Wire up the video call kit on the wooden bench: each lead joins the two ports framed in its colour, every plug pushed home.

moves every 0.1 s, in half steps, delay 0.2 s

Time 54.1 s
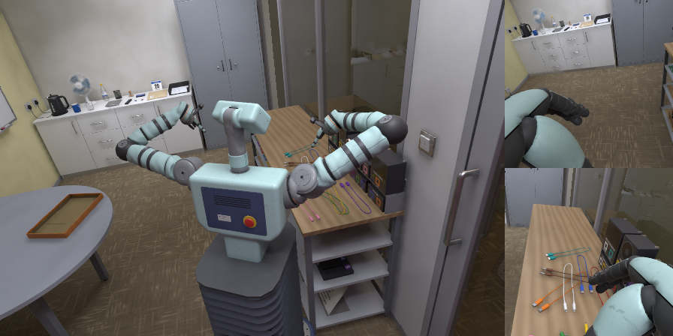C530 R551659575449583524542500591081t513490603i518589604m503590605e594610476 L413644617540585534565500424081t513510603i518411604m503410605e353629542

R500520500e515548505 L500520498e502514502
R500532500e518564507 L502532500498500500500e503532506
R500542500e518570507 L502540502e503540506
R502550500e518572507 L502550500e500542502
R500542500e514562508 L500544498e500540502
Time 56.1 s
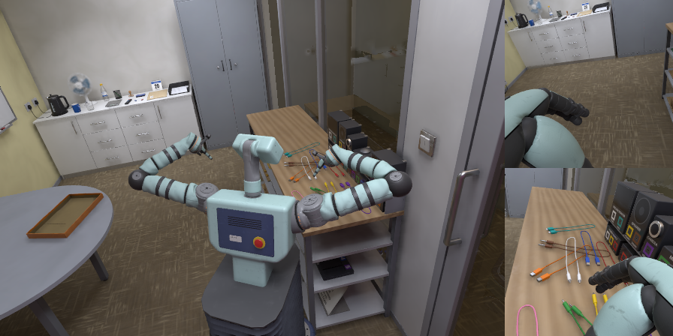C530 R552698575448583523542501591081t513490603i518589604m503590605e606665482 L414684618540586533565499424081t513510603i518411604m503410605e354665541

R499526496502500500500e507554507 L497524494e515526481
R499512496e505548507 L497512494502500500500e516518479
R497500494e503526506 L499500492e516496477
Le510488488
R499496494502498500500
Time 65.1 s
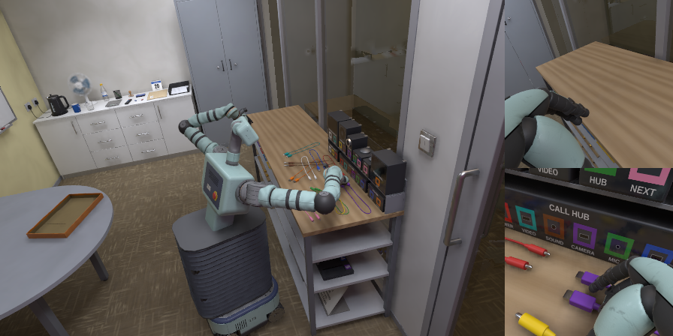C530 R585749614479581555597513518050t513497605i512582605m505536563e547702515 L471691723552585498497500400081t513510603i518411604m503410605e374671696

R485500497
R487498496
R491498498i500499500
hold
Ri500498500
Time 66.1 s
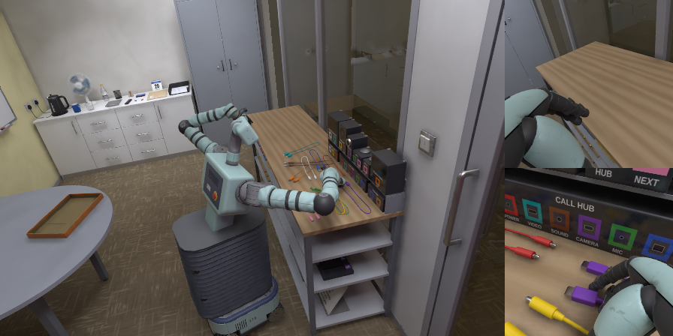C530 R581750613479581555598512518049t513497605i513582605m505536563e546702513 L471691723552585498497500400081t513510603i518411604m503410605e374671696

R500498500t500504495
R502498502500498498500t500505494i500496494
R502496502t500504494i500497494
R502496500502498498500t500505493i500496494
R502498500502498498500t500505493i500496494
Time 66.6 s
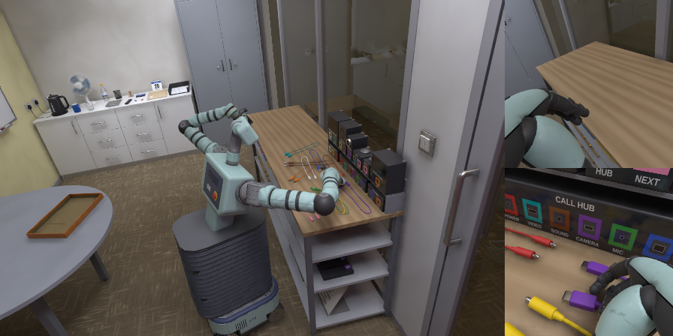C530 R581750614479581555597512519042t513501602i513575600m505536563e547702514 L471691723552585498497500400081t513510603i518411604m503410605e374671696

R504498501501498496500t500504494i500496496
R504498501501498496500t500504497i500496498
R504500501502498498500t500505498i500496499
R504500501502496498500t500505499i500495500
R504500501501496496500t500504499i500495500
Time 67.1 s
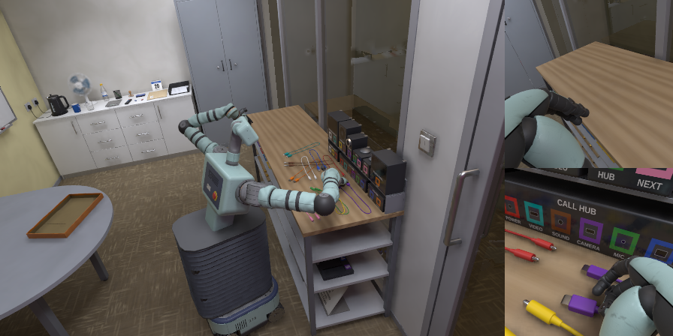C530 R583750614481581555597509521031t513509591i513568592m505536563e547703514 L471691723552585498497500400081t513510603i518411604m503410605e374671696

R504500501t500505500i500495500
R504502501499498496500i500495500
R504502501501496496500i501495500
R506502501501496496500i501495500
R507502503501498496500t501502500i501495500
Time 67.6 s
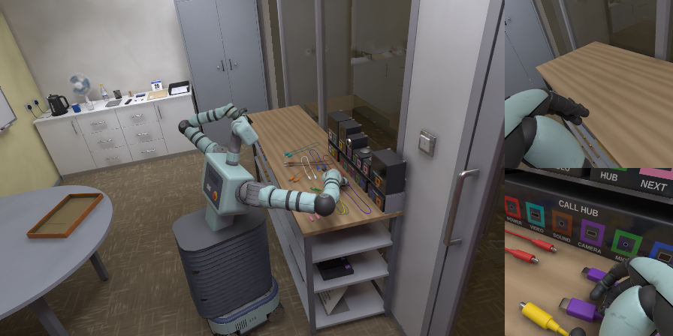C530 R584751615481581555597506524021t513515590i514562592m505536563e547704514 L471691723552585498497500400081t513510603i518411604m503410605e374671696

R505504503501498496500t501504500i501495500
R504504501501496496500t501504500i501495500
R506504501501496496500t500504500i500495500
R507504503501498496500t500504500i500495500
R504502501501498496500t500504500i500495500
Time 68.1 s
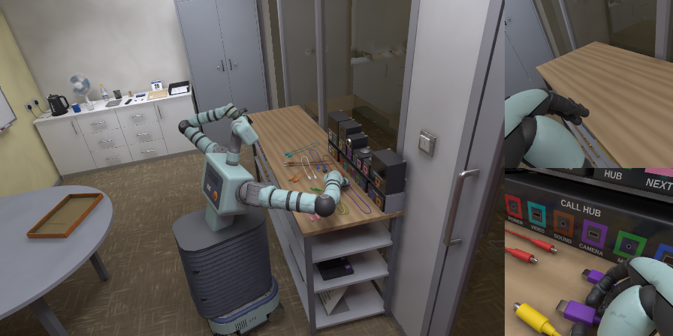C530 R586753616483581555596502527012t514520591i515553592m505536563e547705515 L471691723552585498497500400081t513510603i518411604m503410605e374671696

Rt500504500i500495500
Rt500506497i501494497
R500498500t502520489i504482487m500500498
Rt504530479i507474476m500500497
Rt505533475i508472471
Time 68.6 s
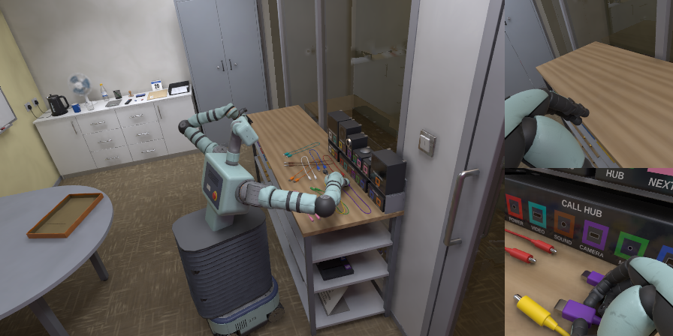C530 R588754616484581556596499529006t515523591i515548592m505536563e547706515 L471691723552585498497500400081t513510603i518411604m503410605e374671696

Rt505533474m500500497
Ri508471470m500500497
Rt505532473
Rt505532472i509469469m500500497
hold
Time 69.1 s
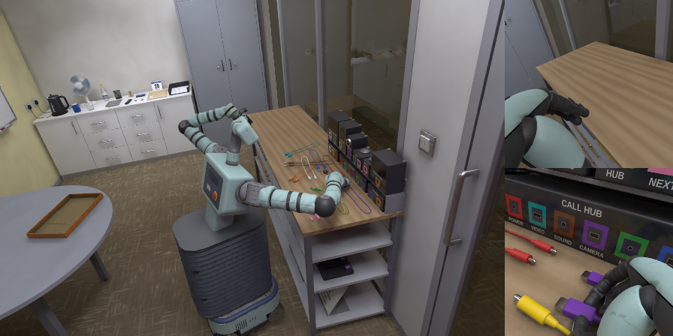C530 R588754616484581556596499529004t515526591i515549592m505536559e548706516 L471691723552585498497500400081t513510603i518411604m503410605e374671696

hold
Rm500500498
R498492498
R495484497500500502500
R490472490m500501499
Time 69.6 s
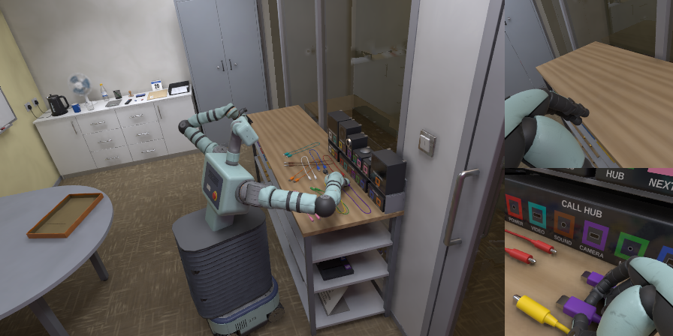C530 R588754616484581556596499529004t516527591i515550593m505536555e548706516 L471691723552585498497500400081t513510603i518411604m503410605e374671696

R480460481
R473454477
R473454477
R480464481
R490482492
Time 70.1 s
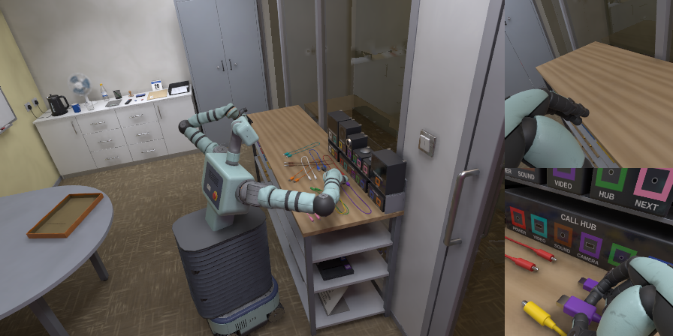C530 R584746613483581556596500529004t516528591i515551593m505537553e545701511 L471691723552585498497500400081t513510603i518411604m503410605e374671696

hold
hold
R498496498
R498494498500508500500
R498492498504522499500
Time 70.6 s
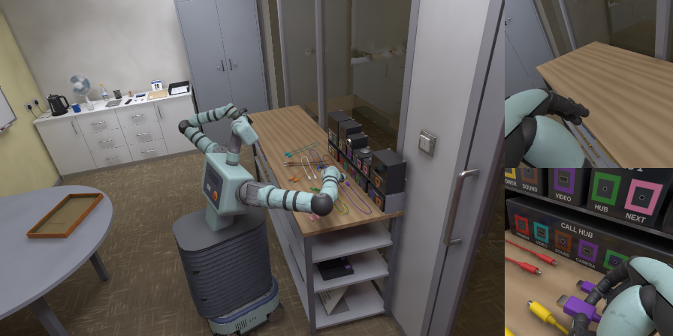C530 R582742611483581556596500529004t516528591i515551593m505537553e544699509 L472691723552585498497500400081t513510603i518411604m503410605e374671696

R498494502506538497500
R502494510503550495500
R507492517501554496500e528508552
R508494523500552498500e531486569
R507498527498552498500e530436592
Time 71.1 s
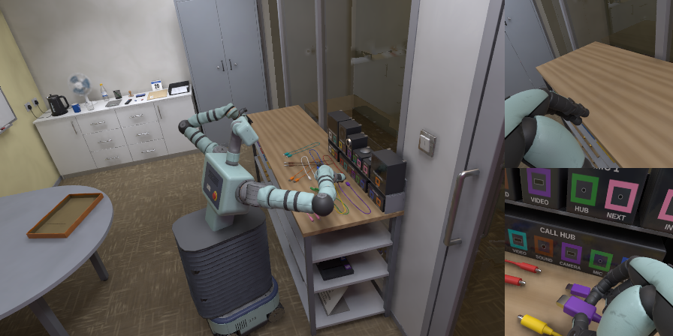C530 R582741612500580560600498503004t516528591i515551593m505537553e545700511 L471690722552585499497500400081t513510603i518411604m503410605e374671696

R511496526496554499500e523410610
R515492526496558499500e516432615
R513496528496560499500e507450625
R513498528494558501500e494450631
R515496528494558501500e482454630
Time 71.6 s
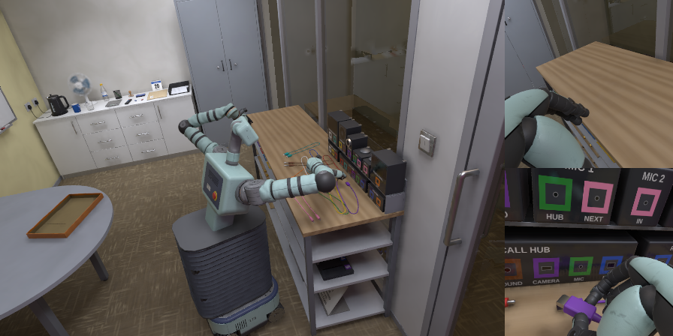C530 R586740618527580553591497458004t516528591i515551593m505537553e552686536 L471691723552585499497500400081t513510603i518411604m503410605e374671696

R513496528496560501500e475472627
R513500526496560501500e475502617
R514506522496556503500e478524598
R523514514498542502500e482534577
R532520506500526500500e490540553
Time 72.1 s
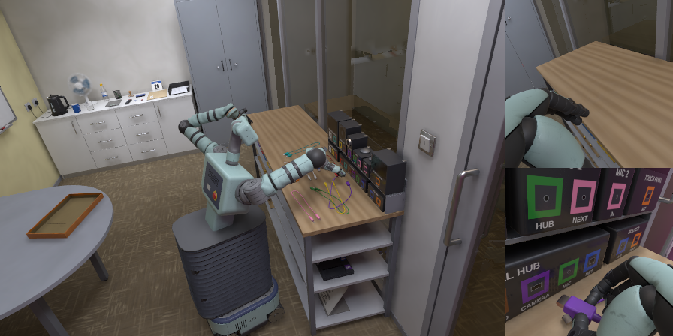C530 R592741626552582525549495413004t516528591i515551593m505537553e547678569 L471691723552585498497500400081t513510603i518411604m503410605e374671696

R529516503500512500500e496536531
R518510501500504500500
R508500499
R502496498
hold
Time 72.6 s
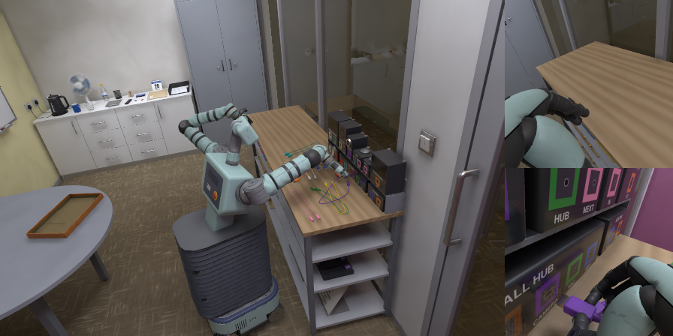C530 R599746628555583511527495404004t516528591i515551593m505537553e545685581 L471691723552585498497500400081t513510603i518411604m503410605e374671696

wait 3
R499498496
hold
R499498496
hold
hold
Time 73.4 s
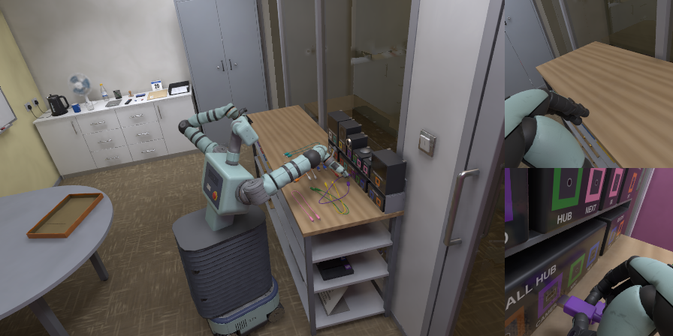C530 R600746628555583511528495404004t516528591i515551593m505537553e545685581 L471691723552585498497500400081t513510603i518411604m503410605e374671696

hold
R506500499493502497500
R512500500489504496500
R510498500493504497500
R508498499498502498500
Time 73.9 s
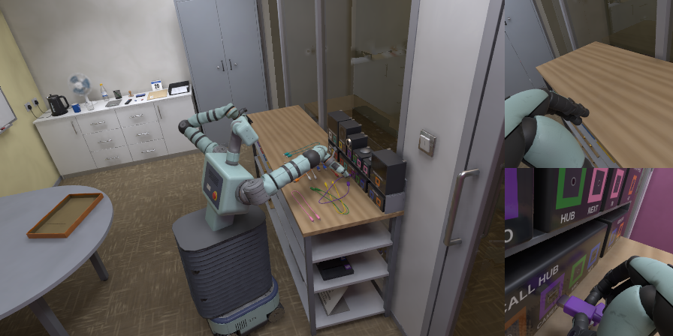C530 R601746628556582508527491404004t516528591i515551593m505537553e544686583 L471691723552585498497500400081t513510603i518411604m503410605e374670696

R507498497
R506496497
R506496497
R504496497
hold
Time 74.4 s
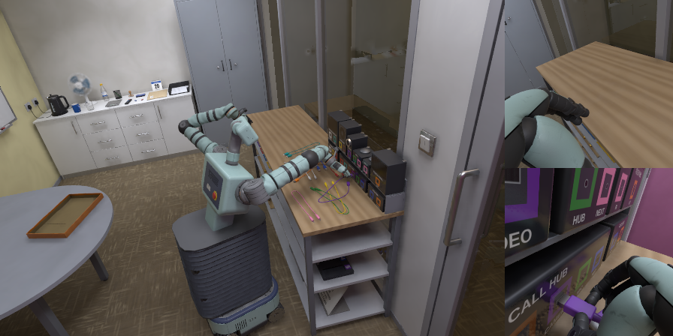C530 R603746628557582505525489404004t516528591i515551593m505537553e543688586 L471691723552585498497500400081t513510603i518411604m503410605e374671696

hold
Rt504530473i509467467
hold
hold
hold
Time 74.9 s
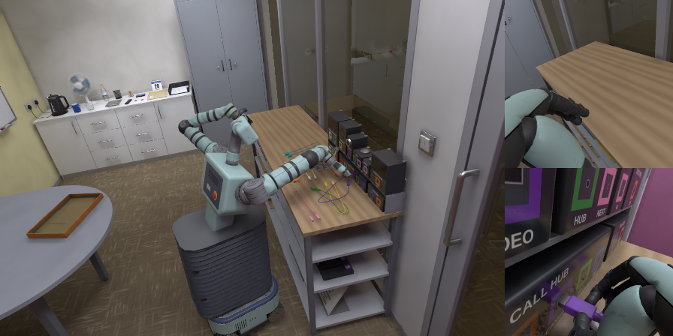C530 R603746628557582505525489404004t516528591i515552593m505537553e543688586 L471691723552585498497500400081t513510603i518411604m503410605e374670696

hold
hold
hold
hold
hold
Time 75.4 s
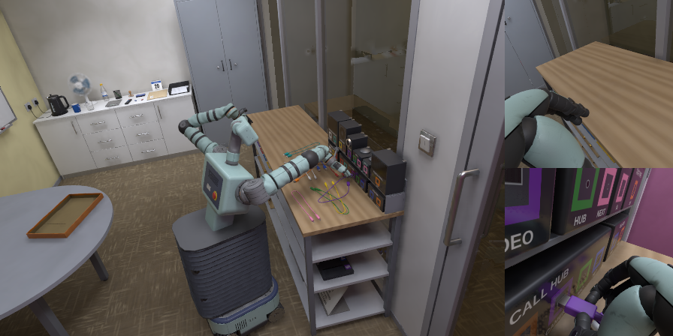C530 R603746628557582505525489404003t515529591i515552593m505537553e543688586 L471691723552585498497500400081t513510603i518411604m503410605e374670696

hold
hold
hold
R504496497t505528476i509467468
R506494499t504525480i508468473m500501499
Rt504523484i507470477
